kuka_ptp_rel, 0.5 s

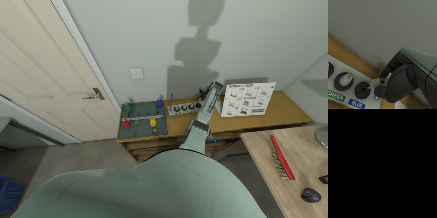R joints 6 44 57 17 -68 -37, 834 -10 138, 3 -9 -100, 88 47 -2, 10, tips 20 36 149, 21 74 150, 8 54 76, -13 51 67. Torso joints 744. Base. Head 24 54. Camera 97 30 865, 54 24 -81, 41 -91 0

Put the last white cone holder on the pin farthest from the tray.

PTP_REL {A1 -0.02, A2 0.01, A3 -8.37, A4 1.19, A5 8.00, A6 -2.72}
GRIP(0.0)
